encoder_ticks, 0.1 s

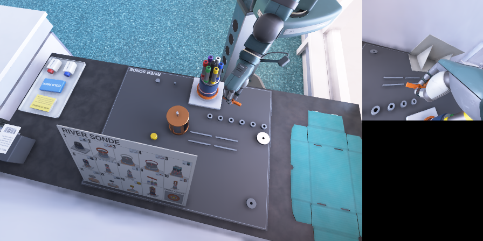R joints 52 17 132 -12 17, 384 -372 187, 23 0 -97, 41 -91 9, 3, tips 15 34 124, 16 58 125, 7 45 63. Torso joints 612. Base. Camera 621 -610 732, -35 7 -93, 25 97 -2
2637,2240,3546,1909,2246,3,15,34,124,16,58,125,7,45,63,612,0,0,2048

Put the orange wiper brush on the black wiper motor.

2676,2148,3559,1994,2242,0,16,46,120,17,47,121,7,45,62,612,0,0,2048
